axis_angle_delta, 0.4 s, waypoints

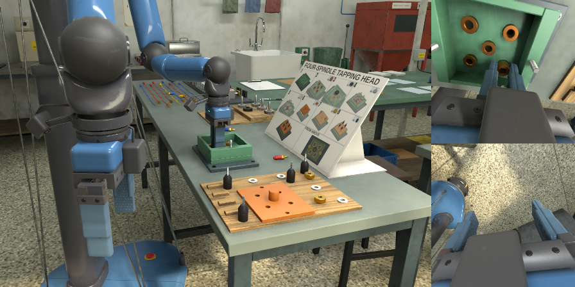R 258 -698 156, 0 0 -100, 0 -100 0, 94. L 374 -92 53, 0 0 -100, 34 -94 0, 21. Base. Camera 412 -1112 415, -4 94 -33, 100 4 0

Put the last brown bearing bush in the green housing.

right position: 0.0 0.0 0.0
left position: 0.0 0.0 -0.1; rotation: 0.31 0.41 -0.86 0.2; gripper: 0.0
base: 0.0 0.0 0.0
